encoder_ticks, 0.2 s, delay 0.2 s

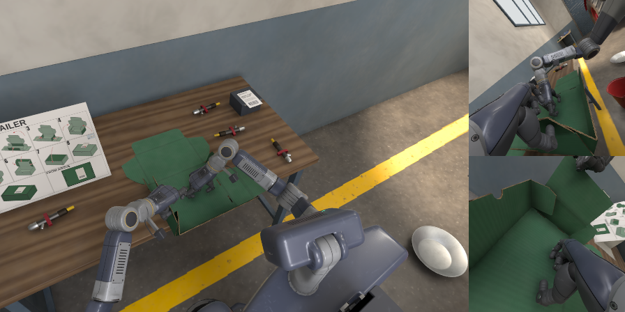R joints 23 60 -48 70 74 -89 -51, 553 -80 -1, 1 0 -100, 15 99 0, 30, tips 16 16 107, 16 78 107, 6 43 74, -10 40 66, -22 39 60. L joints 48 74 -66 96 107 -63 -35, 483 60 137, 11 -38 -92, -24 88 -40, 31, tips 14 -14 107, 16 -78 107, 6 -43 74, -10 -41 66, -22 -39 60. Torso joints 424. Base. Camera -49 333 1085, 48 -45 -75, -60 -79 9
2315,2730,1501,2840,2887,1040,1466,30,16,16,107,16,78,107,6,43,74,-10,40,66,-22,39,60,2599,2886,1296,3145,3271,1333,1654,31,14,-14,107,16,-78,107,6,-43,74,-10,-41,66,-22,-39,60,424,0,0,2048

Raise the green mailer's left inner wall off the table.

2317,2718,1497,2836,2884,1045,1460,33,18,13,108,15,79,108,6,43,74,-10,40,66,-21,39,59,2546,2943,1306,3135,3260,1334,1724,27,16,-18,106,16,-78,107,6,-43,74,-10,-40,66,-21,-39,59,424,0,0,2048
